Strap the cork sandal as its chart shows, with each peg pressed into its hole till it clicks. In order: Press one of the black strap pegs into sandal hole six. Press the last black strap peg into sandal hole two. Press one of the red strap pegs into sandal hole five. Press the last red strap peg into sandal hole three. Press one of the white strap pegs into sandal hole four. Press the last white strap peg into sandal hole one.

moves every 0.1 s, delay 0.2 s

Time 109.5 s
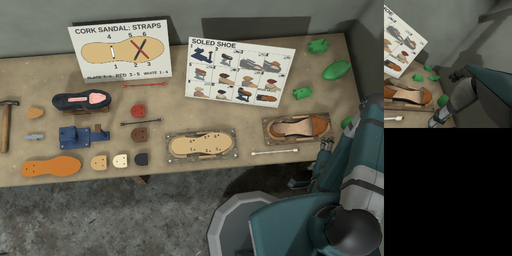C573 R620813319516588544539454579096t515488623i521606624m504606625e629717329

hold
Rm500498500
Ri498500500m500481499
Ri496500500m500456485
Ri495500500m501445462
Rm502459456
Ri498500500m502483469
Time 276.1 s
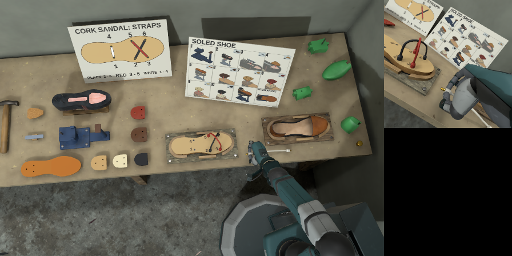C573 R564855328479597508492490599001t518535606i519557607m506545562e599744239

R483486492507486493500
R483486491507486493500
R483486491507485492500
R483486492507485492500
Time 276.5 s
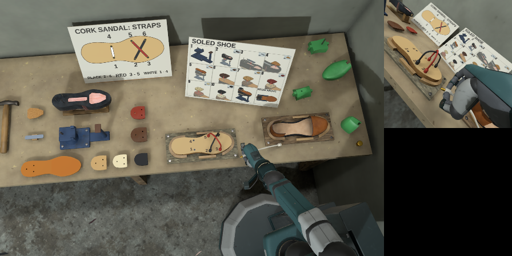C573 R557849325488598515469482593001t518535606i519557607m506545562e601743232

R483486492507486493500
R483487493508486493500
R482489495508486493500
R481490498508487493500
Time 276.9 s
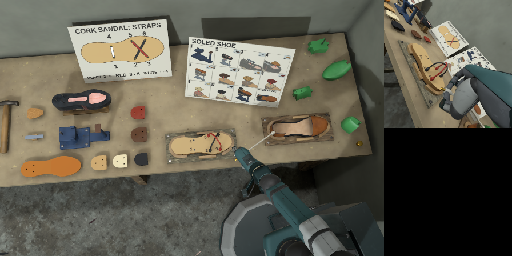C573 R551843322495597524447477582001t518535606i519557607m506545562e603743227

R480491500509487493500
R479493501509487493500
R478495504509487493500
R476497508510487493500
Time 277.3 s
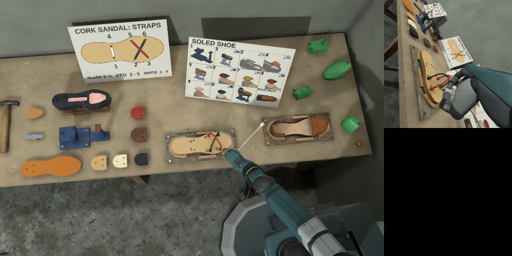C573 R543838322500593536429475566001t518535606i519557607m506545562e604743226

R475499510511488493500
R474500513511488493500
R473501515512488493500t501509496i502492496m500500501
R473502517512489493500
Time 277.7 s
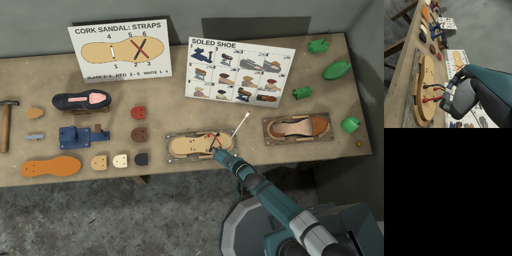C573 R534837326502587549417475549001t518535606i519557607m506545562e600743232

R472503518512489493500t501511494i502490494
R473503518513490493500t501513493i501488493
R474502517513490494500t501514492i500486491
R475502515514491493500t502516491i501485490
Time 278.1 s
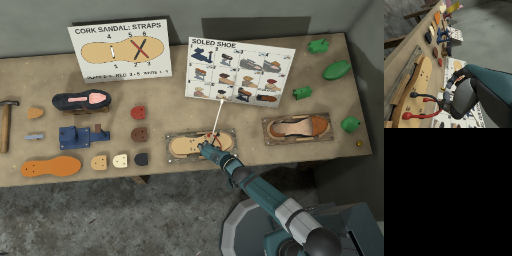C573 R521838335502575566406479527001t518535606i521557608m506545563e592745242

R477502514514491493500t502518490i501483489
R481501512514492493500
R484500509514492493500
R488499506515493493500t502515491i503485490
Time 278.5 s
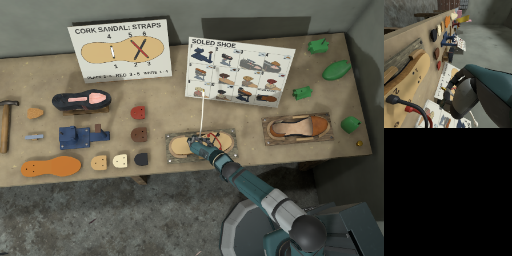C573 R511838343499560580402486510000t518536605i519557607m506545563e584748250

R493501503515493493500t502511494i502488493m500500499
R496509502513495494500t501507496i501492496m500501499
R497517501510496495500
R498522500
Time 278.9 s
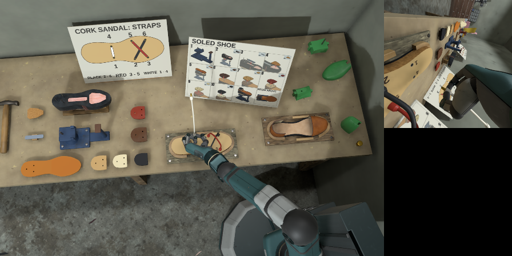C573 R506838346496542591400496497000t519535605i518557608m506545562e579751254

R500521500502499499500m500499501
R500513500
hold
hold
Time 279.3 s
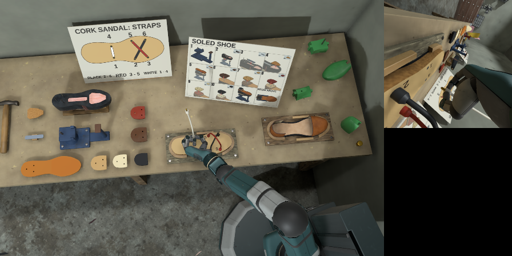C573 R506846346495535593400500494001t519535605i518557608m506545562e574754259

hold
hold
hold
hold
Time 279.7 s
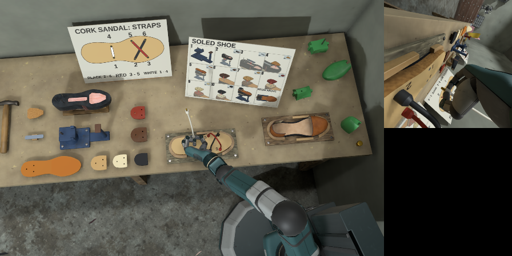C573 R505847346495535593400500494001t519535605i518557608m506545562e574755260

hold
hold
hold
hold
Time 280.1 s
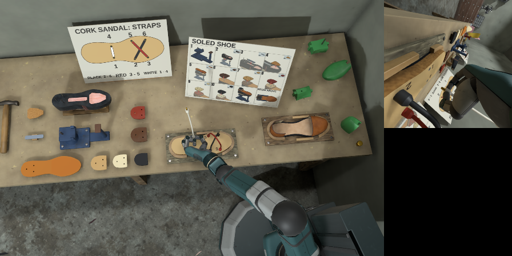C573 R505847346495535593400500494001t519535605i518557608m506545562e574755260

hold
hold
hold
R501509500502500501500
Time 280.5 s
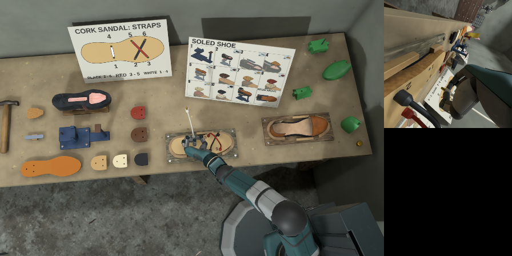C573 R505847346495535593400500494001t519535605i518557608m506545562e574755260

R501518500505500502500
R500520500506499502500
R500517500505500502500
R500511500
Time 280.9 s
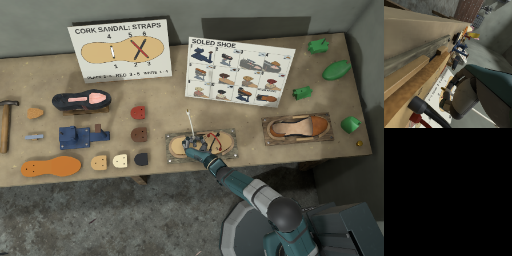C573 R506851346494531595400499494001t519535605i518557608m506545562e571757263

R500505500
R500502499
R500503499500500500500
hold
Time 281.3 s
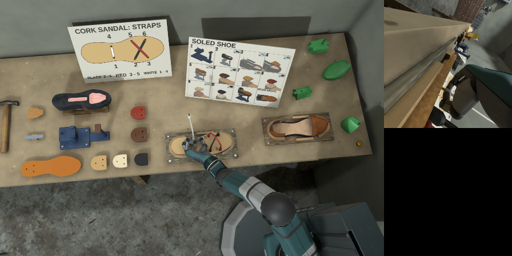C573 R506855347493528596400497494001t519535605i518557608m506545562e568761267

hold
hold
R500500499t500507497i502492495
hold
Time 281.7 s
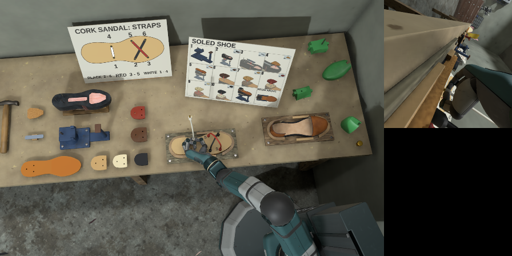C573 R506856346493528596400497493001t519535605i518557608m506545562e567761267

R500501499
hold
Rt500508496i501491494
Rt501510495i502489493
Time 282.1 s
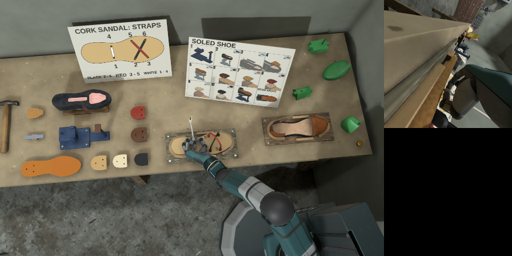C573 R505856346493528596400497493001t518535606i519557608m506545562e567761267

Rt501512494i502488492
Rt501510495i500489493
Rt501512494i497488492
Rt502511495i500489493
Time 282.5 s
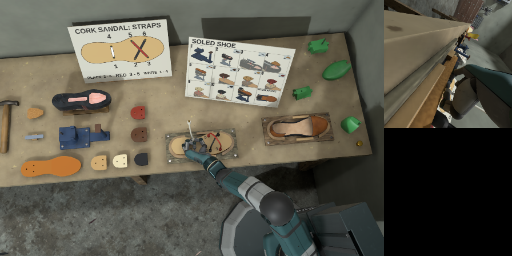C573 R505856346493528596400497493000t518535606i524556608m506545562e567762267

Rt502507497i501492496m500501499
hold
Rt502508496i498491494
Rt502507497i499492495m500500501
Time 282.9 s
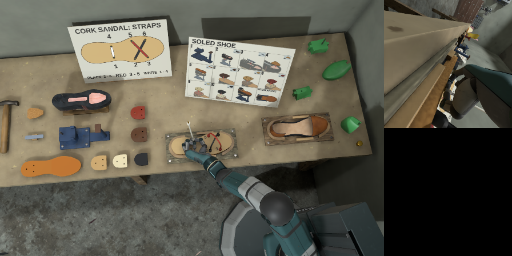C573 R505856346493528596400497493001t518535606i522557608m506545562e567761267

R501501499500500502500
R501502499500501504500
R501503500500501505500
R500503500500501505500t501508496i501491495
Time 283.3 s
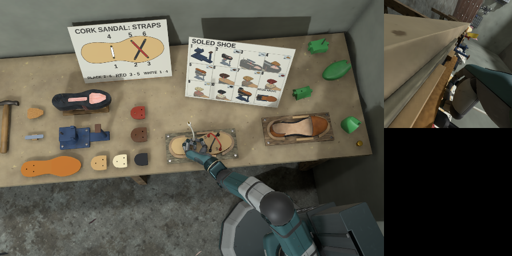C573 R506856346493528596400495494001t518535606i519557608m506546563e567762267

R500504500500501504500t502510495i502490494
R500504500500501504500t502512493i502488492
R500504500500501504500t503514492i502486491
R501505500499501503500t503516491i500484489
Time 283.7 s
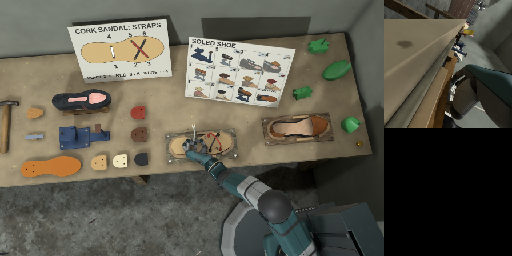C573 R506857346492527596401488495001t517535606i521557608m506546563e566763269

Rt505517490i502483488
R500503500500500500500t505517490
hold
hold
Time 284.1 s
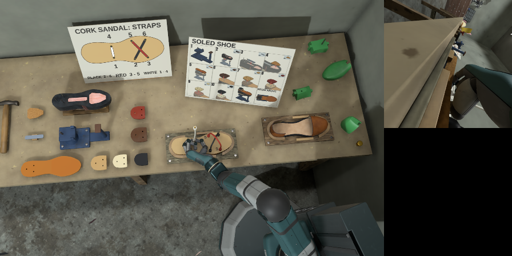C573 R506858346491528596401484496001t516535605i519557607m506546563e565764270

hold
hold
hold
hold
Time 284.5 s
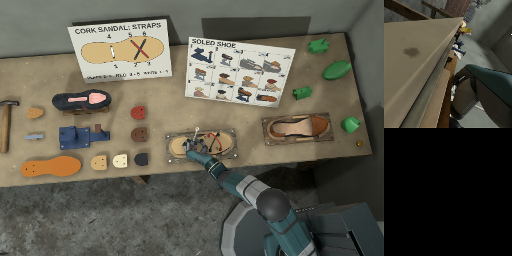C573 R506858346491527596401484496001t517535605i519557607m506546563e565764270

R500501500t504513494i503488493
R500500500t501504498i501496498
Rt500499500i500501500
R500500500499500500500t500496501i500503500
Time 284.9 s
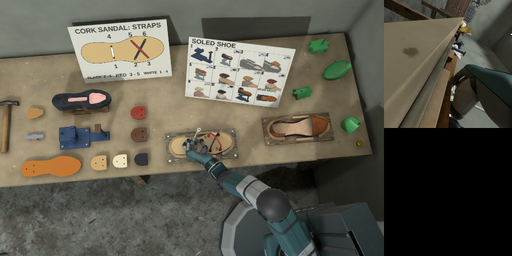C573 R506858346491528596401485496001t517535606i518557607m506546563e565764270

R500499501494501498500t500494501i499506500
R499497501489501496500t500492500i499508499m500499505
R499495501486501495500t501496500i499506500m500498507
R499495501484502494500t501499500m500498507
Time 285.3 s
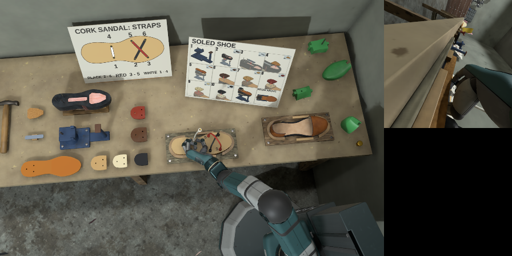C573 R506858346493534594401486497008t517530606i518561608m506546563e566763269

R499495501484502494500t501501500m500500506
R500495500485502494500t500501500m500500505
R499496500488502495500
R499497500491502497500
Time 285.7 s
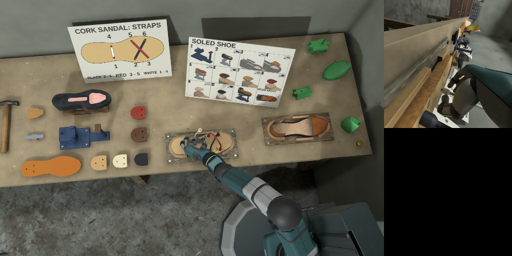C573 R506857346499554584400495502012t518528606i517566608m506544572e571757263

R500499500495501498500i500499500
R500499500
hold
hold
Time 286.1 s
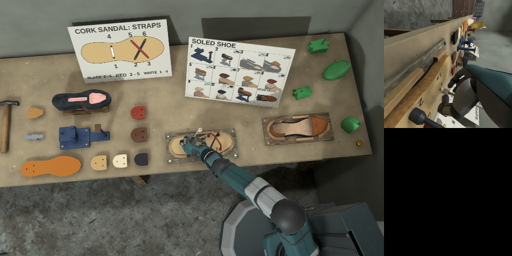C573 R506856346504563577400500505011t517528606i517566608m506543574e573756261

hold
hold
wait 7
Rt500505500i500495500
hold
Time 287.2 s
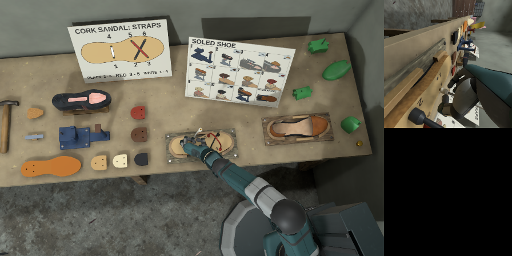C573 R506856346504563577400500505011t517528606i517565608m506543574e573756261

R501500501i500495500
Ri500495500
R500500500t500501500i500495500
Rt500502500i500495500
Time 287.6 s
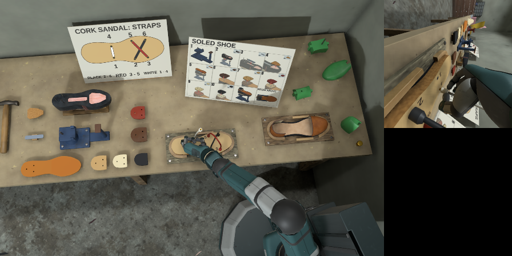C573 R506856346504563578400500505004t517533606i518560608m506543574e573756261

Rt501499500i501495500
Rt501502498i501497498
Rt501509495i502491494m500500498
Rt502515492i503486490m500500497
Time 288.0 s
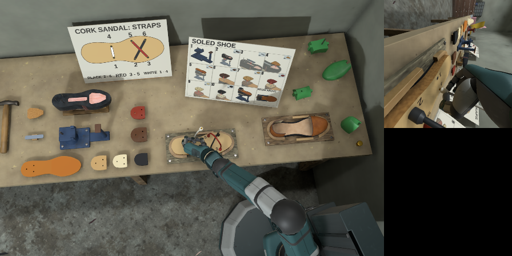C573 R506856346504563578400500505002t518533607i519556609m506543574e573756261

Rt502518490i503483489m500500497
Rm500500497
Rt502517491i503484490m500500497
Rt502514493i503486492m500500497
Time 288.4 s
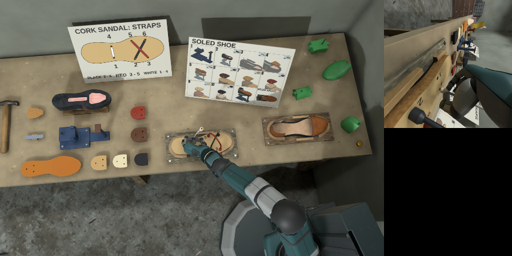C573 R506856346504563577400500505001t518534606i519556608m506544571e573756261

Rt502516491i503484490m500500497
R500501500500501501500t503518490i504483489m500500497
R500502500500502505500t503520488i505481487m500500497
R500503500501504509500t503521487i505480486m500500497
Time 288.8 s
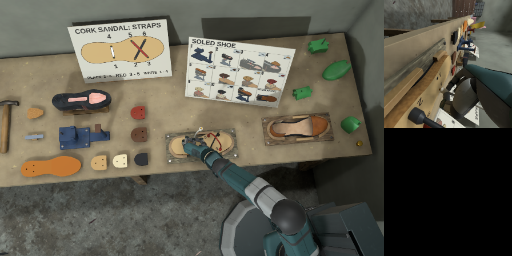C573 R506856346504563577400500505000t517534607i518556609m507544568e573756261

R500505500501504510500
R500506500501503509500m500501498
R500508500501502507500
R500509500500502505500
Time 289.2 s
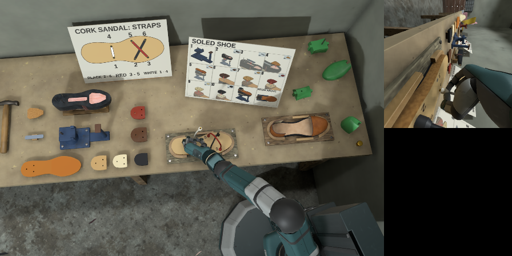C573 R506856346499562578401487510000t515535607i518555609m507544564e573756262

R500509500500501504500
R500510500500501503500
R500510500500501502500
R500508500500501502500
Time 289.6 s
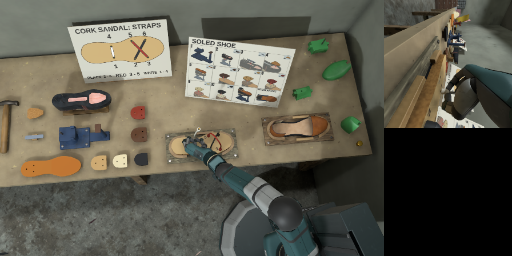C573 R506857346496561579403479512000t513535607i519555608m507545563e571757263

R501509500500501502500
R500509500500501502500
R500509500
hold
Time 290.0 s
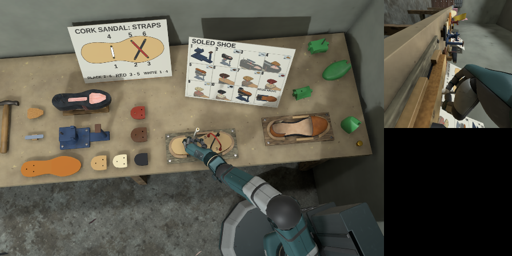C573 R506858346495561579404475513000t513535606i519555608m507545563e571758265

R500509499
hold
hold
hold
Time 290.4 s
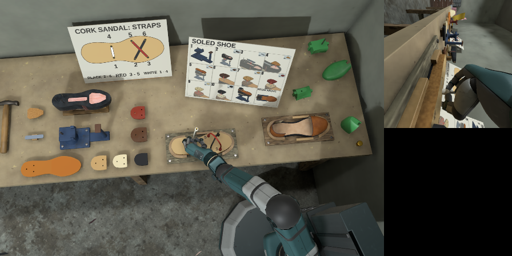C573 R506858346494560579404474513000t512536606i519555608m507545563e570759265

hold
R501505499i504481487
R500501500t507514493i503488492m500500502
R500499500500499496500t505501498i500502498m500499507
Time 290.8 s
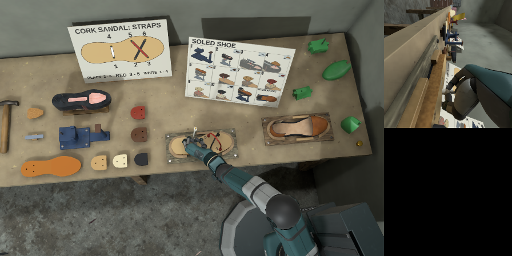C573 R506858346494561579404474513000t512536606i519555608m507545563e570759265

R501498501499498492500t504493499i498512500
R500498500499497489500t503491500i498514500
R499497497499496490500t503491501i499512501m500500503
R499492485500496495500t501496501i499504500m499500506
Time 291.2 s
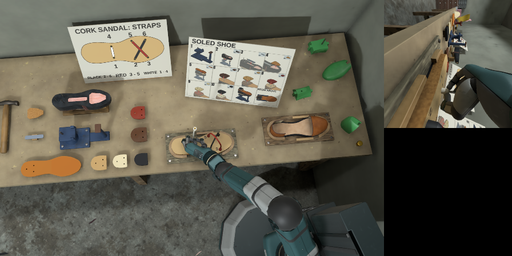C573 R506858346498562578402482511005t516532605i518561607m507544569e571758264

R498485471501496500500m500500505
R492474467503495506500i500498500m500500502
R484466471505495510500i500499500
R481464474505495511500
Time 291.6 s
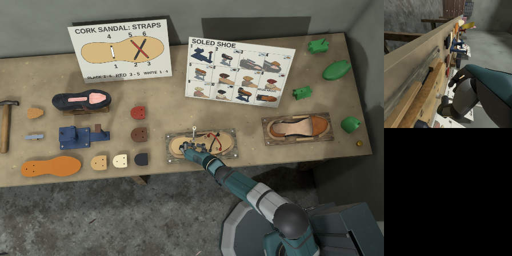C573 R505853338496561579401487505015t517526607i517569608m506543575e574754258

R482466476505495510500
R485472480504496509500
R488479485503497507500
R492488492502498504500
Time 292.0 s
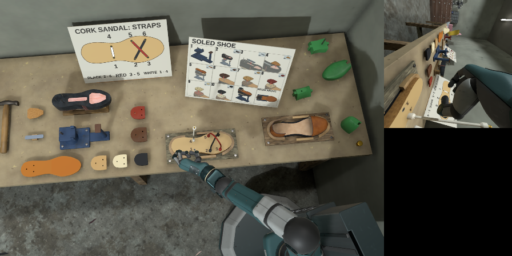C573 R497837327481553583404472496015t517526607i517568608m506543574e579749248

hold
hold
hold
hold
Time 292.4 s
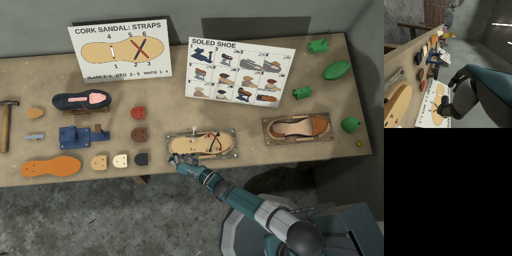C573 R494832324477550583406467493015t517526607i517568608m506543574e581748246

Rt500498504i499504506
Rt501488513i498515515
Rt500474517i498529516
Rt499468512i500531508
Rt499475504
Rt498488499
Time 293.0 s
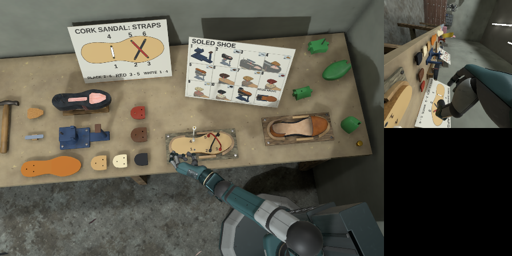C573 R494833324477550583406467493036t518514620i515585623m506543574e581748246

Rt499495498i500502499
Ri500501500
hold
hold
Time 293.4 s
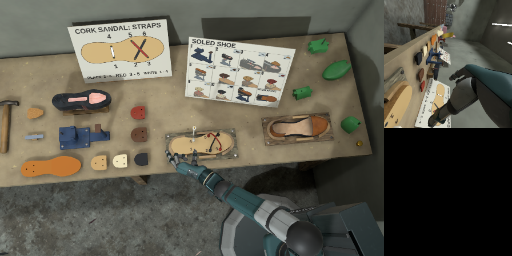C573 R494833324477550583406467493069t516490624i516605624m506543574e581748246

R500500501496502505500t499515502i499488502
R500501502493503509500t499519502
R501502503491504512500i500487501
R501502503490504514500t500512500i500489500
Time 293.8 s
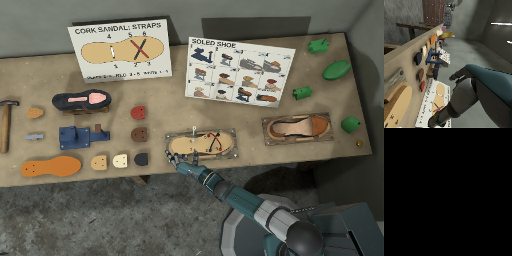C573 R494833324476551583406466494071t516489623i515605624m506543574e581748246

R500502503490504514500t500512500i500490500
R500501504490504514500t500513500i500490500
R501501504490504514500t500511500i500490500
R502501503491503514500t500509500i500489500
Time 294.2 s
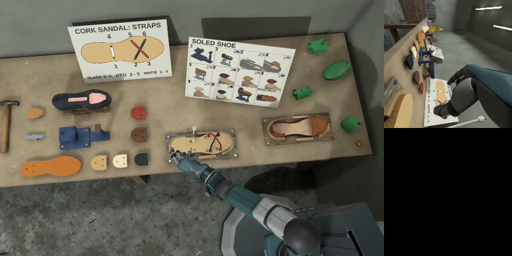C573 R494834325471557577414449506041t515509625i515587626m506543574e579749248

R502500503491503515500t500503500i500491500
R502499503490503515500t501507498i501490498m500500499
R502499503490502515500t500503500i500495500m500500501
R502500502491502515500t501510498i501488498m500500499
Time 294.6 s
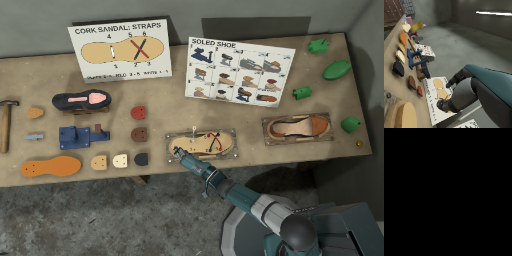C573 R494834326460561569430432520021t515522625i515573626m506543574e578750251

R502500503491502514500t500499501i500500501m500500501
R502499503491502514500
R503499503490501515500i499505501
R503499502490501515500
